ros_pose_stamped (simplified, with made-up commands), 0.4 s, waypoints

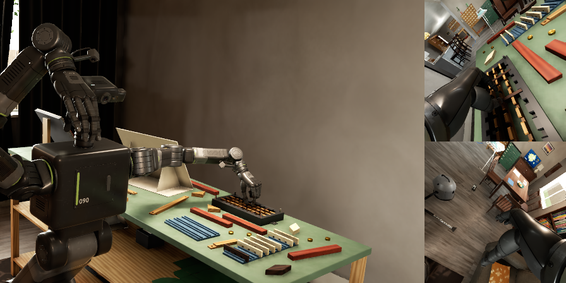R 421 -273 1362, 0 0 -100, 100 0 0, 96, tips 15 -12 123, 21 106 124, 4 106 125, -13 107 122, -28 104 102. L 135 773 912, 14 -1 -99, -99 6 -14, 8, tips 15 -30 125, 15 -63 126, 6 -44 74, -9 -40 66, -22 -39 59. Base. Camera 1371 -877 1572, -66 73 -19, 73 68 7
right_pose: {position: {x: 0.4206, y: -0.2726, z: 1.3619}, orientation: {x: -0.707, y: -0.707, z: 0.001, w: 0.001}}
right_gripper: {position: 0.0960}
right_thumb: {thumb_x: 0.0149, thumb_y: -0.0121, thumb_z: 0.1230}
right_index: {index_x: 0.0211, index_y: 0.1057, index_z: 0.1242}
right_middle: {middle_x: 0.0039, middle_y: 0.1063, middle_z: 0.1253}
right_ring: {ring_x: -0.0125, ring_y: 0.1067, ring_z: 0.1216}
right_little: {little_x: -0.0282, little_y: 0.1044, little_z: 0.1022}
left_pose: {position: {x: 0.1349, y: 0.7730, z: 0.9117}, orientation: {x: -0.685, y: 0.725, z: -0.052, w: 0.049}}
left_gripper: {position: 0.0084}
left_thumb: {thumb_x: 0.0150, thumb_y: -0.0302, thumb_z: 0.1248}
left_index: {index_x: 0.0151, index_y: -0.0632, index_z: 0.1256}
left_middle: {middle_x: 0.0063, middle_y: -0.0439, middle_z: 0.0739}
left_ring: {ring_x: -0.0095, ring_y: -0.0402, ring_z: 0.0656}
left_little: {little_x: -0.0217, little_y: -0.0390, little_z: 0.0592}
base: {forward: 0.0000, left: 0.0000, turn_left: 0.000}

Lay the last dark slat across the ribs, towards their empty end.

right_pose: {position: {x: 0.4197, y: -0.2723, z: 1.3627}, orientation: {x: -0.707, y: -0.707, z: 0.000, w: 0.001}}
right_thumb: {thumb_x: 0.0149, thumb_y: -0.0120, thumb_z: 0.1231}
left_pose: {position: {x: 0.1497, y: 0.7502, z: 0.9650}, orientation: {x: -0.652, y: 0.755, z: -0.056, w: 0.047}}
left_gripper: {position: 0.0085}
left_thumb: {thumb_x: 0.0153, thumb_y: -0.0300, thumb_z: 0.1241}
left_index: {index_x: 0.0152, index_y: -0.0627, index_z: 0.1256}
left_middle: {middle_x: 0.0062, middle_y: -0.0439, middle_z: 0.0740}
left_ring: {ring_x: -0.0095, ring_y: -0.0402, ring_z: 0.0648}
left_little: {little_x: -0.0215, little_y: -0.0389, little_z: 0.0591}
base: {forward: 0.0000, left: 0.0001, turn_left: 0.000}
